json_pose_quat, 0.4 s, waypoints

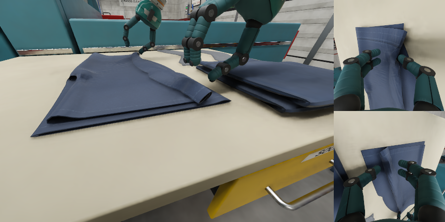R 391 55 858, -36 44 -82, -53 63 57, 38, tips 0 -28 145, 12 27 146, -12 27 147. L 612 353 852, -20 52 -83, 53 -65 -54, 38, tips 0 28 145, 12 -27 147, -12 -27 147. Base. Head 23 34. Camera 174 34 906, 76 32 -56, 39 -92 0
{"right": {"position": [0.391, 0.055, 0.858], "rotation": [0.102, 0.324, -0.898, -0.279], "gripper": 0.038, "thumb": [0.000, -0.028, 0.145], "index": [0.012, 0.027, 0.146], "middle": [-0.012, 0.027, 0.147]}, "left": {"position": [0.612, 0.353, 0.852], "rotation": [0.293, -0.909, -0.297, 0.017], "gripper": 0.038, "thumb": [0.000, 0.028, 0.145], "index": [0.012, -0.027, 0.147], "middle": [-0.012, -0.027, 0.147]}, "base": [0.000, 0.000, 0.000], "head": [0.398, 0.600]}

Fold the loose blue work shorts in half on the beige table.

{"right": {"position": [0.413, 0.032, 0.873], "rotation": [0.062, 0.334, -0.925, -0.171], "thumb": [0.000, -0.029, 0.146], "middle": [-0.012, 0.028, 0.147]}, "left": {"position": [0.630, 0.325, 0.866], "rotation": [0.194, -0.930, -0.310, -0.042], "thumb": [0.000, 0.029, 0.146], "middle": [-0.012, -0.028, 0.147]}}
